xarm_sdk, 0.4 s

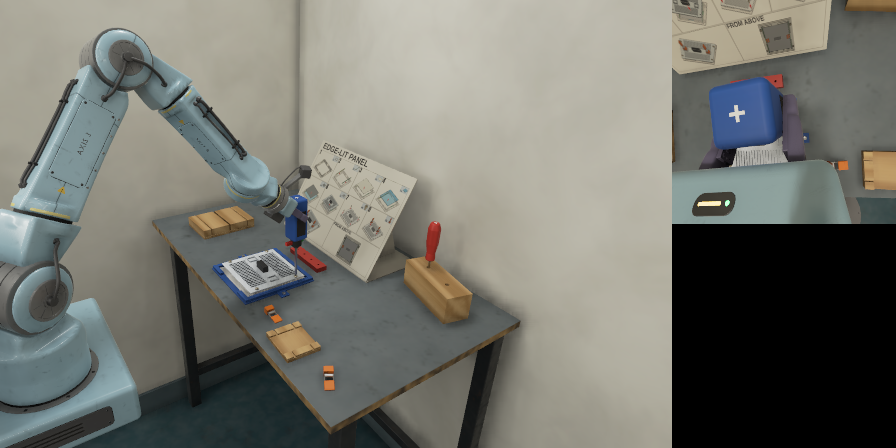R 641 92 997, 76 5 -65, 6 -100 0, 41. Base. Camera 71 -796 1481, 55 72 -43, 81 -59 4
arm.set_servo_cartesian([641.4, 92.0, 997.0, -179.6, -49.4, 3.2])
arm.set_gripper_position(488)
base.move(0.0, 0.0, 0.0)

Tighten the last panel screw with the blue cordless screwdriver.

arm.set_servo_cartesian([643.1, 93.0, 996.9, -178.9, -49.7, 3.3])
arm.set_gripper_position(378)
base.move(0.0, 0.1, 0.0)
